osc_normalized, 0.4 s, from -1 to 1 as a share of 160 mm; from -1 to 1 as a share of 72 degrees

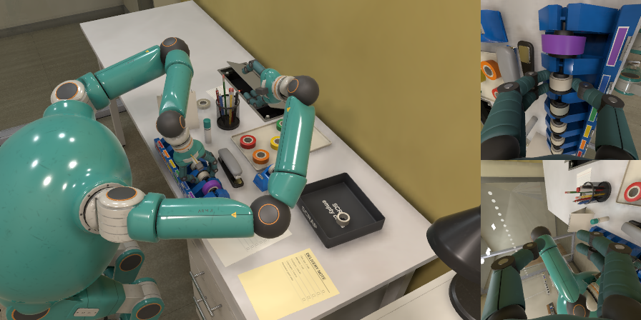R 541 -20 312, -11 91 -39, 2 -39 -92, 48, tips 0 -33 145, 12 32 146, -12 32 146. L 378 -41 51, 33 0 -94, -94 0 -33, 31, tips 0 24 145, 12 -24 147, -12 -25 147. Base. Camera 35 -934 985, 34 65 -68, 88 -47 0

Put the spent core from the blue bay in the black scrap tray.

[0.000, 0.000, 0.000, 0.000, 0.000, 0.000, 0.24, 0.000, 0.000, 0.000, 0.000, 0.000, 0.000, 0.000, 0.000, 0.000, 0.022, 0.018, 0.228, -0.020, 0.007, 0.050, 0.74, 0.000, 0.000, 0.000, 0.000, 0.000, 0.000, 0.000, 0.000, 0.000, 0.000, 0.000, 0.000]
